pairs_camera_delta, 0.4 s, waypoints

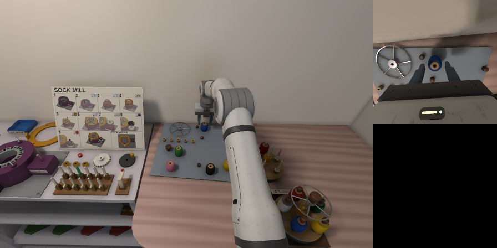R 102 -12 1009, 1 69 73, 100 1 -2, 51. Base. Camera 721, 0 -76 -65

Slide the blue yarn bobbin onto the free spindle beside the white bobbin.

position x=+0 y=+15 z=+13 rotation rx=+0.1 ry=+0.0 rz=+0.0
